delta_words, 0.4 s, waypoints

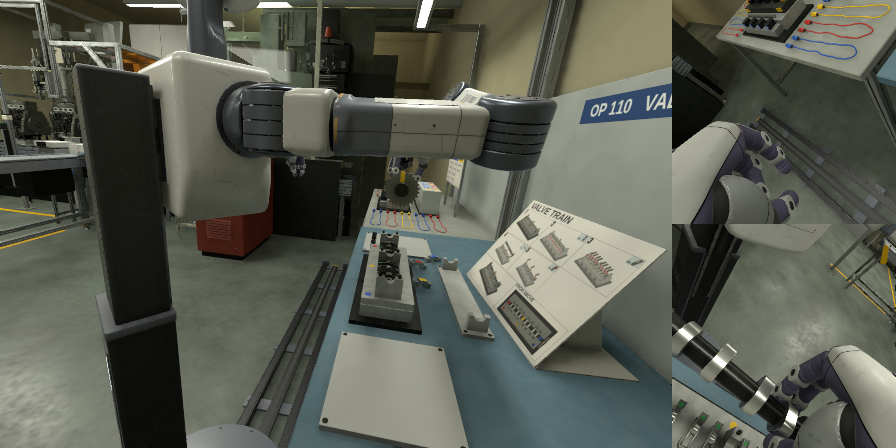R 185 103 767, 1 100 0, -99 1 17, 16, tips 14 32 124, 25 63 126, 5 62 125, -10 43 56, -22 42 51. L -163 168 1294, 0 100 0, -52 0 -85, 0, tips 16 -48 121, 21 -80 125, 6 -43 74, -10 -40 66, -22 -39 59. Base. Camera 1270, 2 28 96, 100 -7 0

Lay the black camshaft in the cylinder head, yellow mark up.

R left 18 down 138 away 3 tipaway 0 close 15t504524491i496484494m501488494r500500500l501499501 L left 1 up 1 near 1 tipaway 0t500500500i500500500m500500500r500500500l500500500 B500500500
